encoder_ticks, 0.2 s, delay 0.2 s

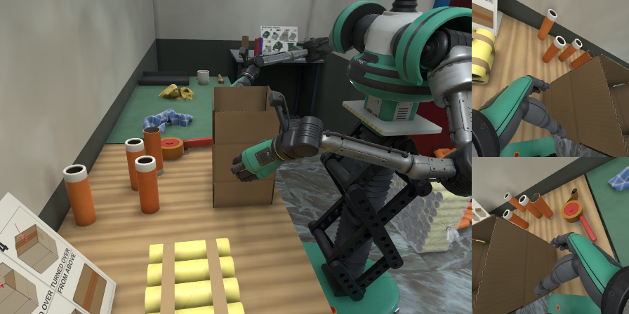R joints 10 69 -22 113 92 -42 60, 443 -191 218, -8 88 -47, 88 -16 -45, 96, tips 15 -10 123, 21 105 124, 4 105 125, -12 105 122, -28 103 103. L joints 9 51 -9 106 86 -62 51, 457 196 220, -15 -87 -46, -89 -8 45, 96, tips 15 10 123, 21 -102 126, 4 -105 125, -13 -105 122, -28 -103 103. Torso joints 363. Base. Camera 619 915 599, -14 -87 -47, -99 14 4
2162,2829,1793,3333,3093,1568,2731,96,15,-10,123,21,105,124,4,105,125,-12,105,122,-28,103,103,2148,2625,1948,3255,3024,1343,2631,96,15,10,123,21,-102,126,4,-105,125,-13,-105,122,-28,-103,103,363,0,0,2048

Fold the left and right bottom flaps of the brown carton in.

2114,2908,1825,3406,3041,1696,2474,96,15,-12,123,21,105,125,4,106,125,-12,106,122,-28,104,102,2087,2664,1998,3335,3000,1443,2336,96,15,11,123,21,-106,125,4,-106,125,-13,-106,122,-28,-104,102,364,0,0,2048
